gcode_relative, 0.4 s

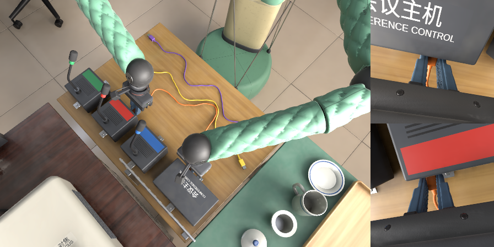R 821 -174 49, 25 -9 -97, -33 -94 0, 15. L 921 111 51, 4 -1 -100, -33 -94 0, 15. Camera 1123 164 1017, -33 -14 -93, -45 89 2

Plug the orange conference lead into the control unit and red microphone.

T1 G91 G1 X-1.0 Y0.2 Z0.9 A0.0 B-0.2 C0.1 S33.4
T2 G91 G1 X-0.8 Y0.8 Z1.0 A0.0 B0.0 C0.0 S25.9
